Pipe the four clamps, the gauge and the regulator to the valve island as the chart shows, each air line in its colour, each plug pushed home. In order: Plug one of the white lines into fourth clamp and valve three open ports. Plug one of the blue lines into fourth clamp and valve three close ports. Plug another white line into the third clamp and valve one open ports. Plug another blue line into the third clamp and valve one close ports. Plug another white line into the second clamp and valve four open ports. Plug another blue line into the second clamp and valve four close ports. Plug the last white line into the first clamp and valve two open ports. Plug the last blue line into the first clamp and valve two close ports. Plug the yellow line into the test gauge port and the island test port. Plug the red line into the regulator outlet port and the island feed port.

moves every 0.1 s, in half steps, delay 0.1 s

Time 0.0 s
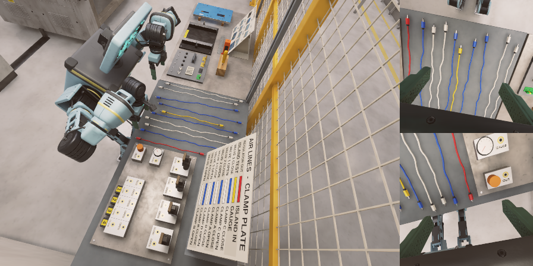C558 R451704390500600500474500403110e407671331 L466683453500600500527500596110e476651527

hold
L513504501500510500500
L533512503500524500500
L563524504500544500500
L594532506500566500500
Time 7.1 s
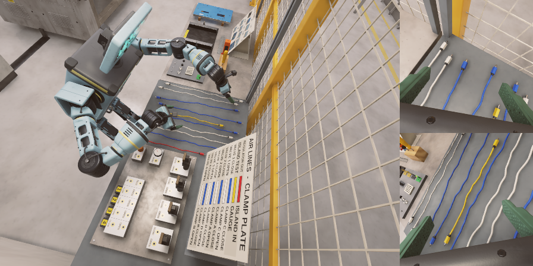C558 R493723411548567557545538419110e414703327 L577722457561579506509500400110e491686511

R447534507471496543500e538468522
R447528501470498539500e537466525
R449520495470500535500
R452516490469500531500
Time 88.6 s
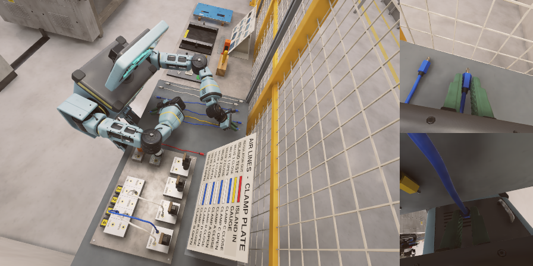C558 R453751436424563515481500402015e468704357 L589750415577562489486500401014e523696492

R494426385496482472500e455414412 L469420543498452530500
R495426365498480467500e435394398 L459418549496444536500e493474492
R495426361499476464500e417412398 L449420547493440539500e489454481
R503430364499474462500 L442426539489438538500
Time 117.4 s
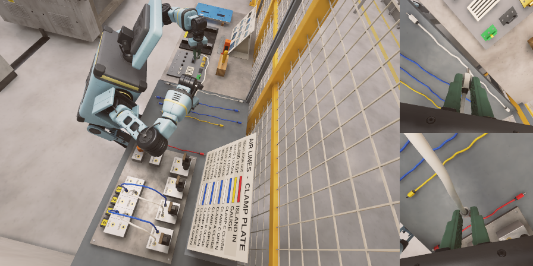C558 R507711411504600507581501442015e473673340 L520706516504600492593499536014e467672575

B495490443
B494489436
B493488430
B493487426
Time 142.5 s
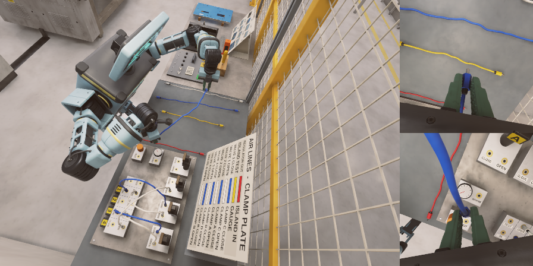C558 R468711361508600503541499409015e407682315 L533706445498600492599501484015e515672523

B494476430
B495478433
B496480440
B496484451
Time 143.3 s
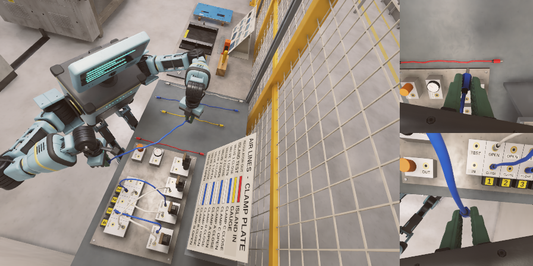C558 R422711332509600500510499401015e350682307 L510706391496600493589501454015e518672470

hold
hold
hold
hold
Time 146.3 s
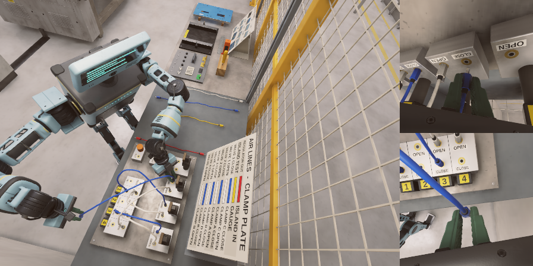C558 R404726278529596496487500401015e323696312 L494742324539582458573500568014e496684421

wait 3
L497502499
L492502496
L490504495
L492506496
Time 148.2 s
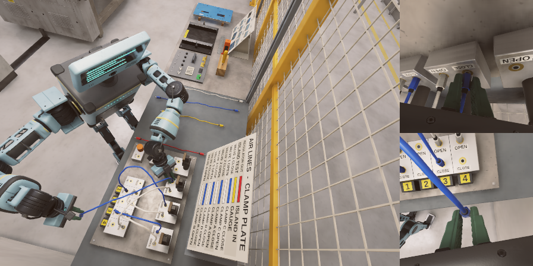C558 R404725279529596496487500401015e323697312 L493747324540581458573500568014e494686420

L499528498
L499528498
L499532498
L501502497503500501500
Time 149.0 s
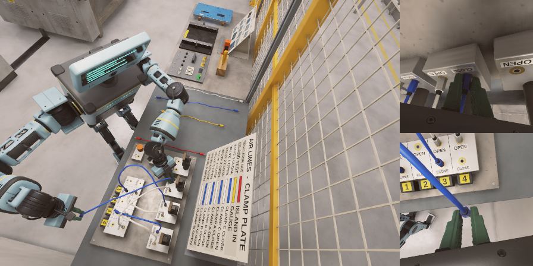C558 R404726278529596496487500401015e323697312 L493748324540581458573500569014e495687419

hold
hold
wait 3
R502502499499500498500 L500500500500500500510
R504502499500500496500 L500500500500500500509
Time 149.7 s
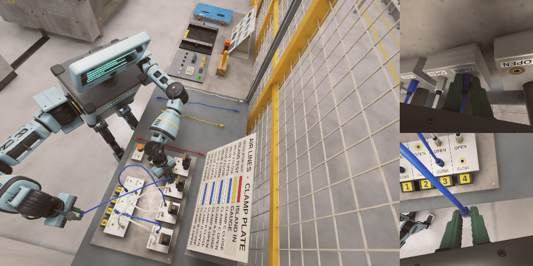C558 R404726278529596496487500401015e323697312 L493748324540581458573500569016e494687419

R504504499500502494500 L496498501
R506504498498504490500 L489494506501502502500
R508504499498504488500 L473484521
R510506498499504485500 L457472533501500502504
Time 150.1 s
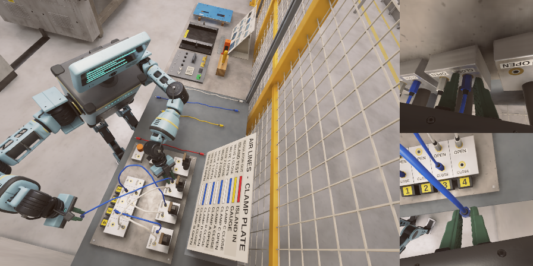C558 R405726278533594495486500401015e321697313 L492748324540582458573500568023e495686420

R512508498498504484500 L455464545
R511508496498504484500 L464458554503500501504e514454531
R514508497498504484500 L487450575507502506500
R516508496498504484500 L509444599513506512505
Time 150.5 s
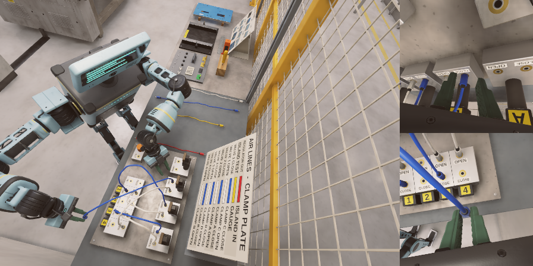C558 R408728277544589492483500402015e318699314 L483739335538582458574500568032e497679424

R516508498497502486500 L526442627523512521500
R515510499498502490500 L533442646529516526505e562472622
R516510496498502490500 L536442655534518528500e552474628
R515510494498502490500 L534448654536520527505
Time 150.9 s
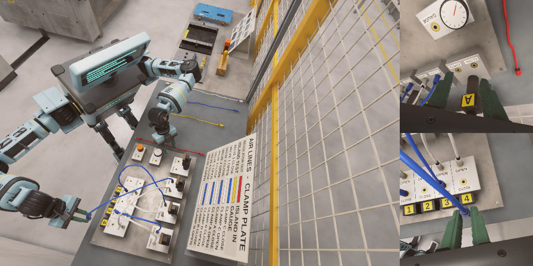C558 R411730276552585490480500402015e315700316 L489727363523593470579500561042e510671446

R517512494500502494500 L529460641532522522500
R519514495499502496500 L527474624528522517504
R526516495 L524482611525526514500
R532520494 L522486605522530513503e510510573
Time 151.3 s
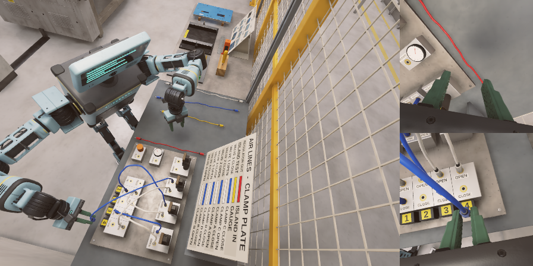C558 R415732275556582488479500402015e316700315 L496719388507599487587500549051e518671469

R538526492 L522488599521532509500e506508568
R542530493 L521490590520532508500e503508559
R542530493 L517492579517530506500
R540528492 L514494567515526505504
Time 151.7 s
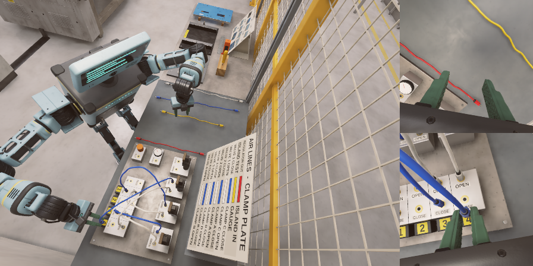C558 R424738274556582488479500402015e322701312 L501716411499600502597500526054e520673484

R530520493 L512496549511518502500
R520514497 L507498531507512502500
R510508498 L503498514
hold
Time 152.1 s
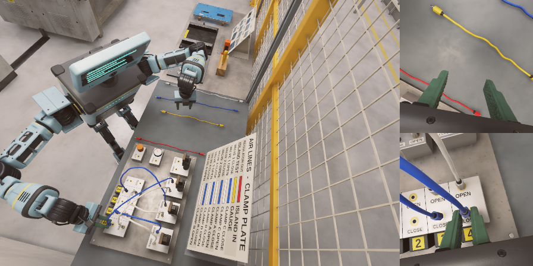C558 R429742272556582488479500402015e328703310 L503715420498600509599501514058e520675491

hold
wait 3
R497500499 L500500500500502500500
hold
hold
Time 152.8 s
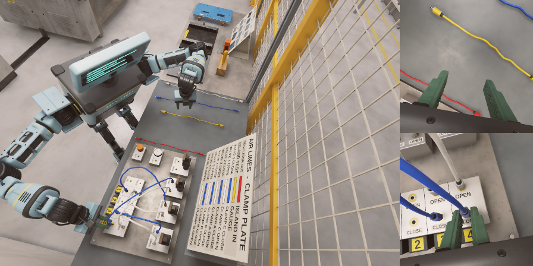C558 R429742272556582488479500402015e329703310 L503715420498600509599501513058e520675491

hold
R503500501
R506500504
R508500505
hold
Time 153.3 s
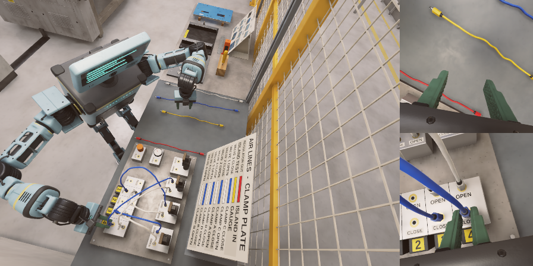C558 R430742272556582488479500402015e329703309 L503715420498600509599501513058e520675491

hold
R500504500
R500510500
R500512500
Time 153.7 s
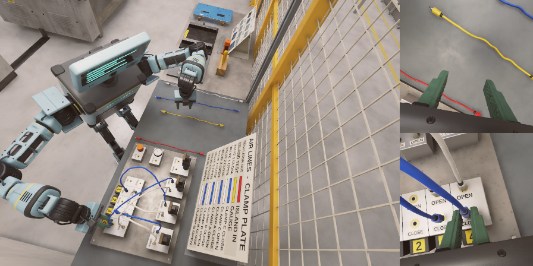C558 R430743273556582488479500402015e329703309 L503715420498600509599501513058e520675491

R500512500
R498512501
R498516501
R498522501
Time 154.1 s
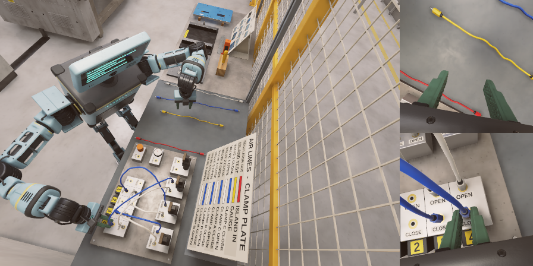C558 R430744273557581487479500402015e329703309 L503715421498600509599501513058e520675491

R500526500
R500532500
R498536501
R501502497500500500500
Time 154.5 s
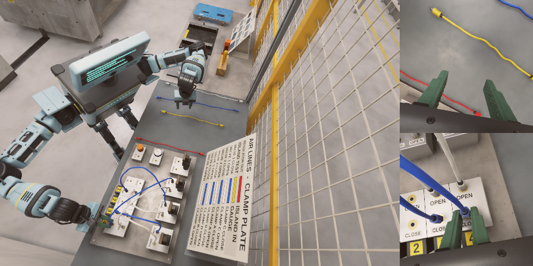C558 R431744273558580487479499402015e328704310 L503715421498600509599501513058e520675491

R497502499503500503500
hold
hold
hold
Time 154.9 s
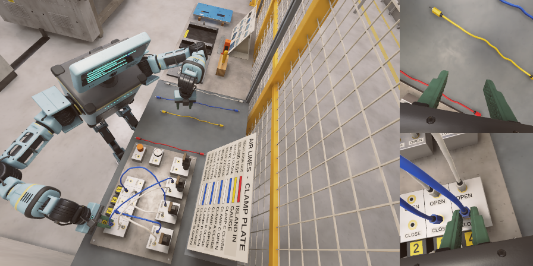C558 R431744272558581488479500402015e329704310 L503715420498600509599501513058e520675491

hold
R498502501501500502500
R499498503501500504500
R499494503
R503494501500500496500
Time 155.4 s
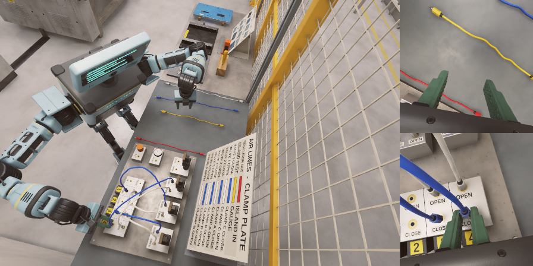C558 R430744273557582488479500402015e329704310 L503715421498600509599501513058e520675491

R506498500498500488500
R504502500498500488500
hold
R500502500
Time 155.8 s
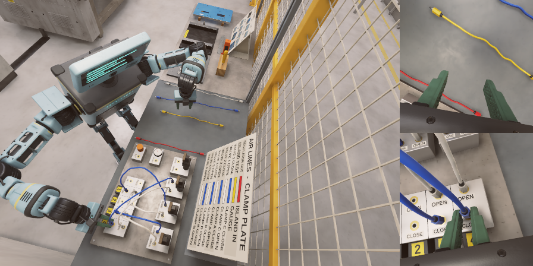C558 R431744273561578487479500402015e327704310 L503715420498600509599501513058e520675491

R500504500
R500506500
R500506500
R500508500
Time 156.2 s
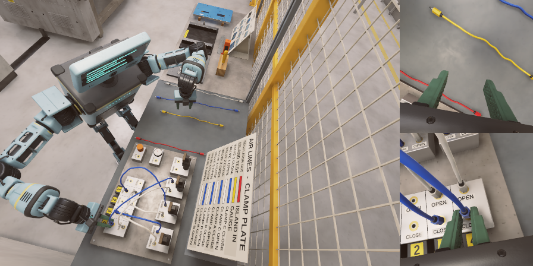C558 R431744273561578487479500402015e327704310 L503715420498600509599501513058e520675491

R500510500
hold
R500500500500500500500
hold
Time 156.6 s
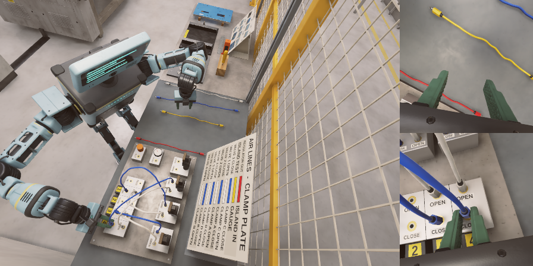C558 R431745273562578486479500402015e327705310 L503715421498600509599501513058e520675491

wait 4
R501500502
R501504502501498502500
R501508502
R501514502502500499500
R501518502
R501520502
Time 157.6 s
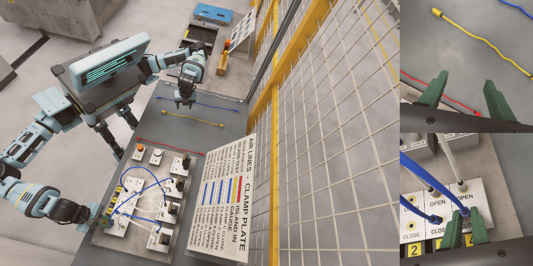C558 R431745273562578487479500402015e327705310 L503715421498600509599501513058e520675491

R501520502
R501524502501498502500
R501528502
R501532502
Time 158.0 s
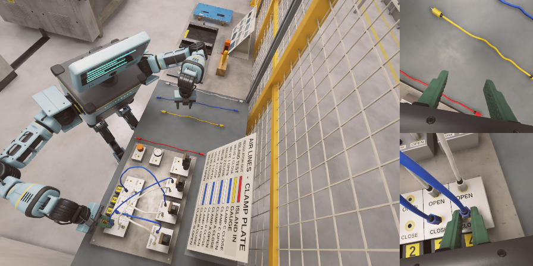C558 R431746273563576486479499402015e326705311 L503715421498600509599501513058e520675491

R501530502
R501534502
R501502497500500500500
R502502499501500504500
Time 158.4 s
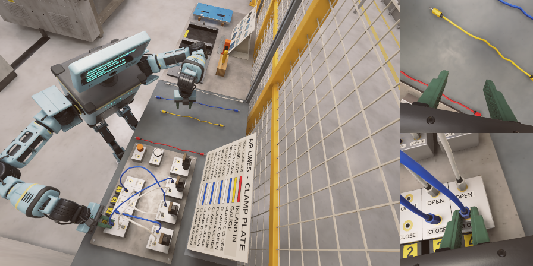C558 R431747272564576486479499402015e326706311 L503715421498600509599501513058e520675491

hold
hold
hold
hold
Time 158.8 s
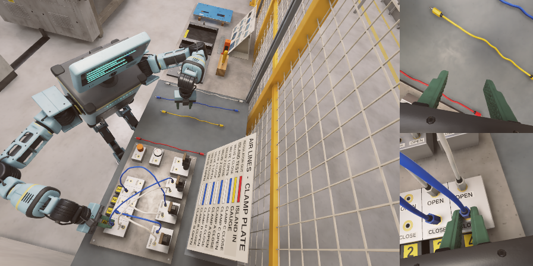C558 R431747272563577486479499402015e326706311 L503715421498600509599501513058e520675491

R501502502503500501510
hold
R502502499501500502500
R500500500
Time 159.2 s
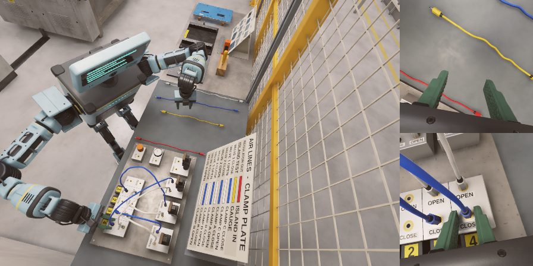C558 R431748273562577487479501402025e326706310 L503715420498600509599501513058e520675491

hold
R500500500500500500491
hold
hold
R501500502500500500508
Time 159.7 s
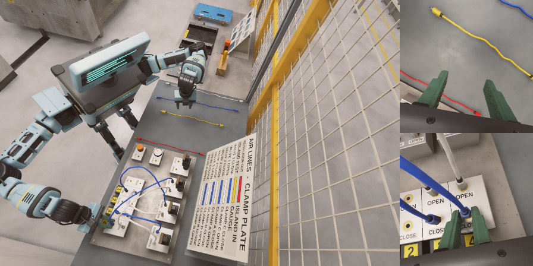C558 R431748273562577487479500402016e327706310 L503715420498600509599501513058e520675491

R496498501
R491494503500500500509
R470482507
R450470510500500500512
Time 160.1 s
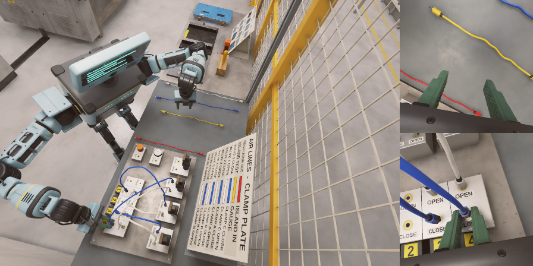C558 R431747273562577487479500402016e326705311 L504715420498600509599501513058e520675491

R437460513
R435458515501500502506
R448458545504500511500
R466460587507500525506
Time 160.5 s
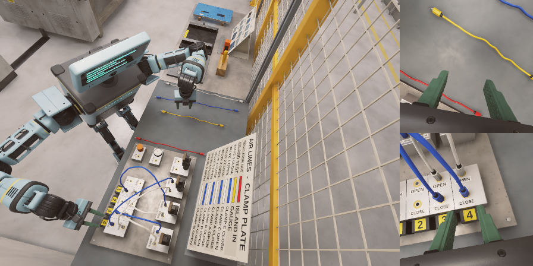C558 R418740276562578486479500402034e315703316 L503715421498600509599501513058e520675491

R484460630508500540500
R495462653510500550507
R502464666509500554500e597476456
R504466667510500556506e628464453
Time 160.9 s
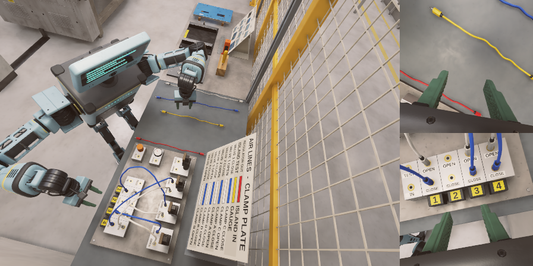C558 R414731301540591492479501402047e318700314 L503715421498600509599501513058e520675491

R509468667510500556500e654456460 Le499500498
R511470667510500556504e673446477
R510474648510498550500e654436496
R508480619508500540500e620432513
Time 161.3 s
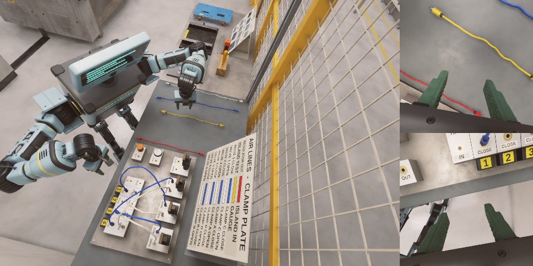C558 R416725336501600500479501402057e348691306 L503715420498600509599501513058e520675491

R504490573505500526500
R502494529
hold
hold
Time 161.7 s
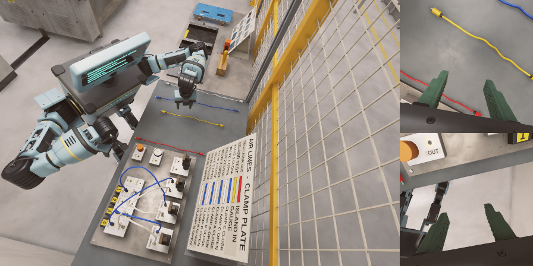C558 R417722353482598504480500402057e365682308 L503715421498600509599501513058e520675491

hold
hold
R503500501
R503500501
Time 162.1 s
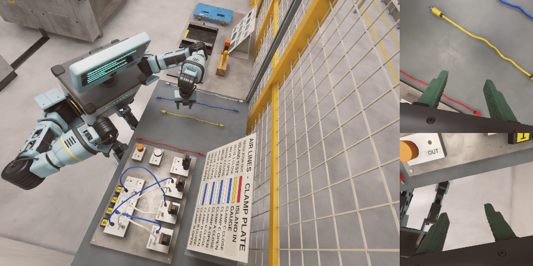C558 R417722353482598505479501402057e365682307 L503715421498600509599501513058e520675491

R503500501
hold
hold
hold
B500501503
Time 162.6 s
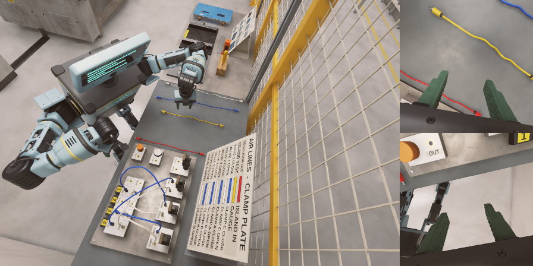C558 R418722353482598505479501402057e366682308 L503715421498600509599501513058e520675491

B500502511
B500504521
B499506531
B499509539
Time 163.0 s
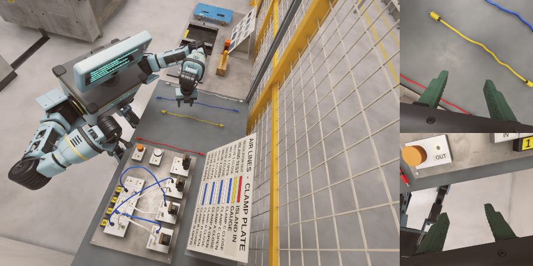C558 R421722355482598504483501402057e371682308 L505715425498600509599501516058e519675496

B499510548
B499512556
B498513562
B498514567
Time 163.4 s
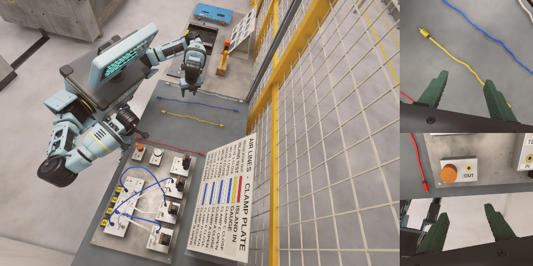C558 R436722364481598502496501400057e393682310 L509715445496600509596501529058e513675517

B498515573
B497516577
B497517580
B497517582
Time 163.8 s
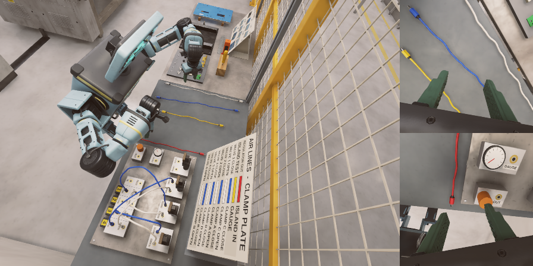C558 R456722382481598498518501402057e425682321 L510715477495600508587501549058e499675548

B498517583
B498517582
B498517581
B497516577
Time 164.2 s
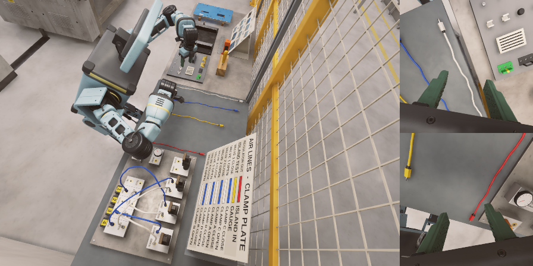C558 R475722412483598492544501410057e458682341 L502715517493600506570501571058e474675579

B497515574
B498515569
B499513563
B499512556
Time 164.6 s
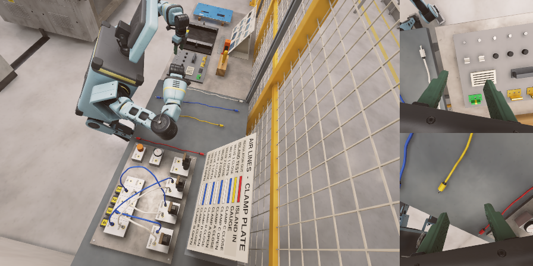C558 R484722437485598489562501422057e484682365 L487715546492600504553501585058e446675602

B499510548
B499508540
B499506532
B499505523
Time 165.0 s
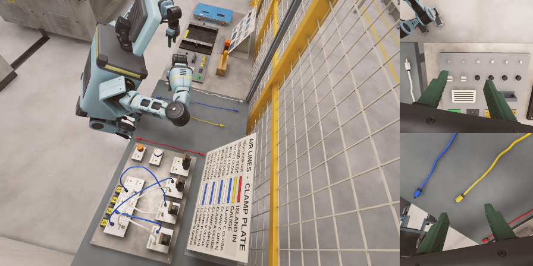C558 R487722454487598487572501431057e497682384 L475715563491600503541501591058e425675613

B500503513
hold
hold
hold
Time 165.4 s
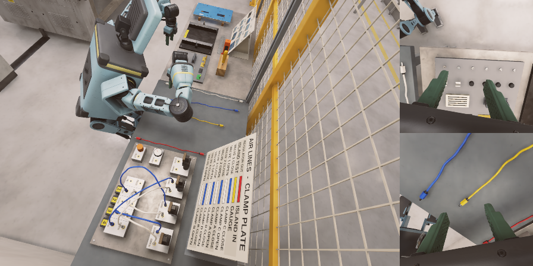C558 R487722459487598486575501434057e501682391 L471715567491600503538501592058e419675615

hold
hold
hold
hold
R525504505495478504500e503488514 L503506484502498506500
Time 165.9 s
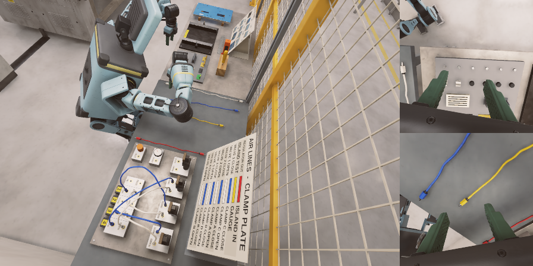C558 R487722458487598487575501433057e501682391 L472715566491600503538501592058e419675615

R554510512488454509500e507476536 L507514467504496511500
R581514517480434510500e515482558 L514522452506494517500
R599518519476422509500e521498573 L517526442508492521500
R609520524472414506500e522508582 L516528434508492523500
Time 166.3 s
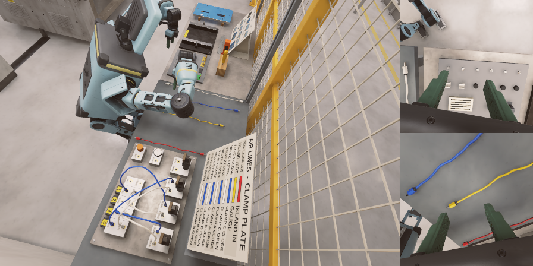C558 R497724461488596475591500458057e503679398 L473718560484599505536501593058e426673611

R616520525469410503500e515500582 L515530431508492523500
R620522526469408497500e502472574 L515534426507490525500
R627524527471408490500e495466562 L515536424508490527500
R638526528473408484500e497484544 L514540418507490531500
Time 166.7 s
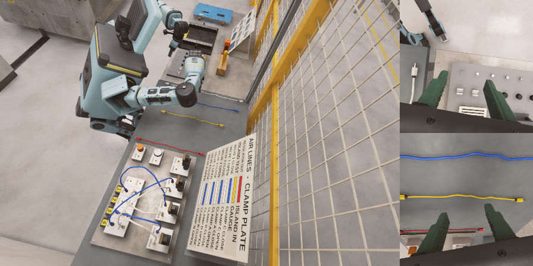C558 R522729465509588454598501521057e506678414 L476724545466594510529500596058e443673598

R648528530474408482500e503506531 L516544411508492533500
R655532532478420480500e506518521 L511548415509492535500
R658538535483434478500e508528523 L506548423508494533500
R659542537488446479500e511542530 L495548440507496530500
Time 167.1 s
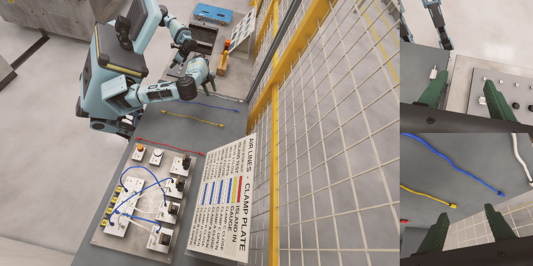C558 R548734470544578455570501571057e506677422 L478732529447584513524500597058e459680579

R663546538490454480500e509552537 L487546454505498526500
R653546533493460481500 L480544465503500525500
R635540531496466482500 L479540472504500522500
R615536528499472485500 L478538476503500520500
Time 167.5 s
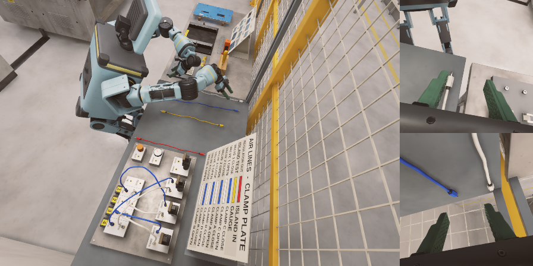C558 R587744477570565471538501593057e508688431 L476743516428568516521500598058e467690566

R594528523500478487500 L482530481504500516500
R568522517499484492500 L485524488502500512500
R536512510500492496500 L491512493
hold
